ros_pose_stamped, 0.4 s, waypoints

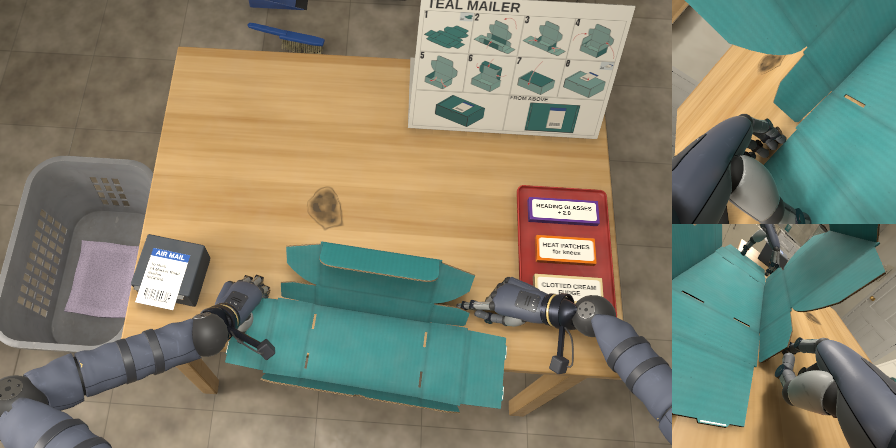R 496 -265 760, 9 24 -97, 35 90 26, 0, tips 33 78 94, 29 110 122, 5 41 64, -10 37 59, -22 37 55. L 475 206 754, 0 0 -100, -95 32 0, 86, tips 13 7 123, 21 -94 125, 4 -93 125, -12 -89 122, -27 -88 110. Base. Camera 95 11 2124, 39 3 -92, 5 -100 -1
right_pose: {position: {x: 0.4960, y: -0.2650, z: 0.7599}, orientation: {x: 0.185, y: 0.974, z: 0.130, w: 0.023}}
right_gripper: {position: 0.0000}
right_thumb: {thumb_x: 0.0331, thumb_y: 0.0780, thumb_z: 0.0942}
right_index: {index_x: 0.0292, index_y: 0.1098, index_z: 0.1216}
right_middle: {middle_x: 0.0053, middle_y: 0.0405, middle_z: 0.0638}
right_ring: {ring_x: -0.0098, ring_y: 0.0375, ring_z: 0.0590}
right_little: {little_x: -0.0223, little_y: 0.0373, little_z: 0.0549}
left_pose: {position: {x: 0.4754, y: 0.2061, z: 0.7541}, orientation: {x: 0.581, y: -0.814, z: -0.001, w: 0.000}}
left_gripper: {position: 0.0858}
left_thumb: {thumb_x: 0.0127, thumb_y: 0.0071, thumb_z: 0.1232}
left_index: {index_x: 0.0211, index_y: -0.0940, index_z: 0.1252}
left_middle: {middle_x: 0.0044, middle_y: -0.0934, middle_z: 0.1246}
left_ring: {ring_x: -0.0125, ring_y: -0.0885, ring_z: 0.1221}
left_little: {little_x: -0.0268, little_y: -0.0878, little_z: 0.1096}
base: {forward: 0.0000, left: 0.0000, turn_left: 0.000}

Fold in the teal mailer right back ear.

right_pose: {position: {x: 0.4444, y: -0.2478, z: 0.7712}, orientation: {x: 0.211, y: 0.969, z: 0.128, w: 0.027}}
right_thumb: {thumb_x: 0.0329, thumb_y: 0.0783, thumb_z: 0.0946}
right_index: {index_x: 0.0292, index_y: 0.1097, index_z: 0.1217}
right_middle: {middle_x: 0.0053, middle_y: 0.0406, middle_z: 0.0637}
right_ring: {ring_x: -0.0099, ring_y: 0.0375, ring_z: 0.0589}
right_little: {little_x: -0.0224, little_y: 0.0381, little_z: 0.0551}
left_pose: {position: {x: 0.4741, y: 0.2087, z: 0.7406}, orientation: {x: 0.583, y: -0.813, z: 0.007, w: -0.005}}
left_gripper: {position: 0.0707}
left_thumb: {thumb_x: 0.0154, thumb_y: -0.0002, thumb_z: 0.1244}
left_index: {index_x: 0.0211, index_y: -0.0930, index_z: 0.1251}
left_middle: {middle_x: 0.0043, middle_y: -0.0929, middle_z: 0.1248}
left_ring: {ring_x: -0.0125, ring_y: -0.0883, ring_z: 0.1221}
left_little: {little_x: -0.0273, little_y: -0.0901, little_z: 0.1088}
